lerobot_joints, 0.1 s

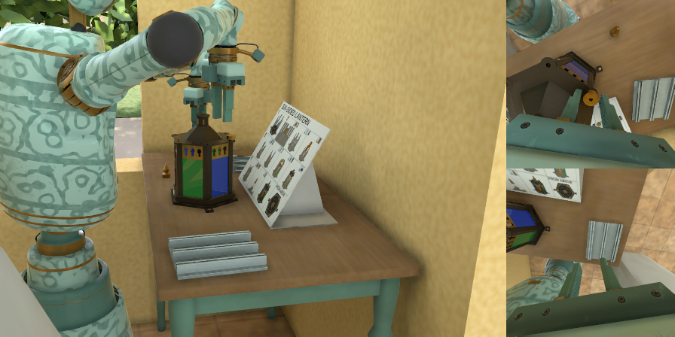R joints 148 65 -117 128 155 -114 85, 359 -280 1102, -1 -1 -100, 20 -98 0, 34. L joints 89 37 -74 115 132 -127 -103, 434 140 983, 0 0 -100, 71 70 0, 34. Torso joints 293. Base. Camera -41 -1388 1336, 38 88 -29, 92 -39 2
{"right_j1.pos": 148.2, "right_j2.pos": 64.5, "right_j3.pos": -116.5, "right_j4.pos": 127.8, "right_j5.pos": 154.8, "right_j6.pos": -114.4, "right_j7.pos": 85.3, "right_grip.pos": 31, "left_j1.pos": 89.1, "left_j2.pos": 37.2, "left_j3.pos": -74.3, "left_j4.pos": 115.2, "left_j5.pos": 132.0, "left_j6.pos": -127.3, "left_j7.pos": -103.5, "left_grip.pos": 31, "t1.pos": 292.8, "forward.pos": 0.0, "left.pos": 0.0, "turn_left.pos": 0.0}

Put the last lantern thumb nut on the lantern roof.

{"right_j1.pos": 148.2, "right_j2.pos": 64.5, "right_j3.pos": -116.5, "right_j4.pos": 127.9, "right_j5.pos": 154.9, "right_j6.pos": -114.4, "right_j7.pos": 85.3, "right_grip.pos": 31, "left_j1.pos": 91.8, "left_j2.pos": 37.6, "left_j3.pos": -74.7, "left_j4.pos": 114.9, "left_j5.pos": 134.7, "left_j6.pos": -127.7, "left_j7.pos": -102.1, "left_grip.pos": 31, "t1.pos": 292.8, "forward.pos": 0.0, "left.pos": 0.0, "turn_left.pos": 0.0}
